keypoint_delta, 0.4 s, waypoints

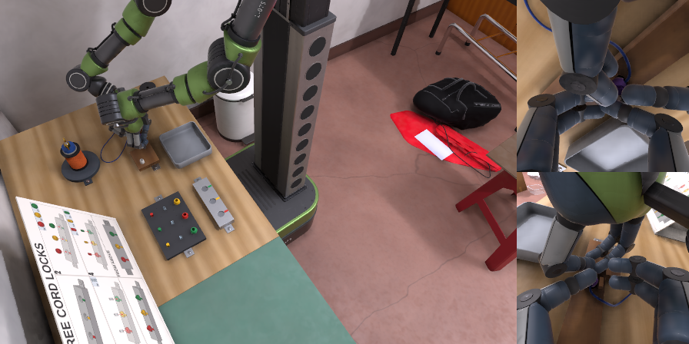R -390 960 796, 48 42 -77, -72 -31 -62, 12, tips 0 -15 129, 12 14 131, -12 14 130. L -366 989 785, 0 100 0, 26 0 97, 0, tips 0 5 128, 12 -3 130, -12 -4 130. Base. Camera 1018, 0 83 56, 100 0 0

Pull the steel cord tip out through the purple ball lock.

R500500500503501503497498497t500500500i500500500m500500500 L500498499t500499499i500502499m500502499 B500500500
